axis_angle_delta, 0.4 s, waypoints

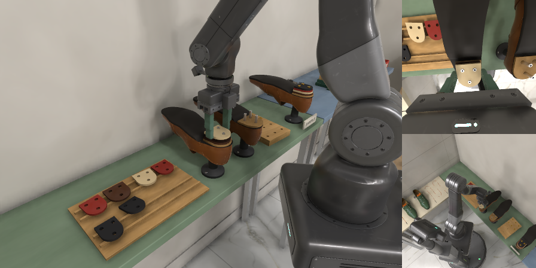R 337 -189 152, 0 0 -100, -62 -78 0, 56. Camera 305 464 519, 10 -86 -50, -99 -12 0

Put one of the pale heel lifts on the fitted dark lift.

position: 0.0 0.0 -0.7; rotation: -0.20 -0.98 0.03 0.1; gripper: 4.6
